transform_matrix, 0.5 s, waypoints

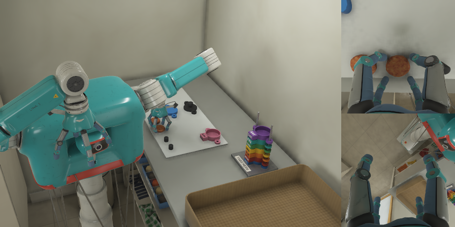R 345 -78 1313, 0 0 -100, 0 100 0, 126, tips 0 -73 123, 72 0 123, 0 72 123, -72 0 123. L -200 424 890, 0 0 -100, 78 62 1, 66, tips 0 40 123, 39 0 123, 0 -40 123, -39 0 123. Base. Camera 1149 -239 1925, -74 40 -54, 47 88 0
right matrix: -1.000 0.001 -0.001 0.345 0.001 1.000 0.001 -0.078 0.001 0.001 -1.000 1.313; gripper: 0.126; thumb: 0.000 -0.073 0.123; index: 0.072 0.000 0.123; middle: 0.000 0.072 0.123; ring: -0.072 0.000 0.123
left matrix: -0.620 0.785 0.003 -0.200 0.785 0.620 0.005 0.424 0.002 0.005 -1.000 0.890; gripper: 0.066; thumb: 0.000 0.040 0.123; index: 0.039 0.000 0.123; middle: 0.000 -0.040 0.123; ring: -0.039 0.000 0.123
base: 0.000 0.000 0.000

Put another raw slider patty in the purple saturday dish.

right matrix: -1.000 0.001 -0.001 0.346 0.001 1.000 0.000 -0.078 0.001 0.000 -1.000 1.313
left matrix: -0.619 0.785 0.001 -0.201 0.785 0.619 0.005 0.425 0.004 0.004 -1.000 0.883; gripper: 0.049; thumb: 0.000 0.029 0.122; index: 0.029 0.000 0.123; middle: 0.000 -0.030 0.123; ring: -0.029 0.000 0.123
